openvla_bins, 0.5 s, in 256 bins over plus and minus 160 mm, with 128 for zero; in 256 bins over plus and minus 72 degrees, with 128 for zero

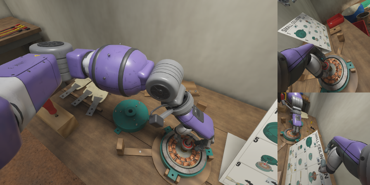R 478 76 163, 0 68 73, -34 -69 64, 16, tips 17 25 106, 17 69 108, 6 44 74, -10 40 66. L 146 146 392, -3 70 71, -95 -23 19, 37, tips 15 -21 124, 24 -74 126, 6 -73 125, -10 -41 65. Base. Head 32 47. Camera 493, 0 -68 -73

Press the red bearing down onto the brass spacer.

128 128 128 128 128 128 43 128 128 128 128 128 128 128 128 128 128 128 128 129 124 124 128 125 132 102 128 128 128 128 128 128 128 128 128 128 128 129 128 128 128 128 128
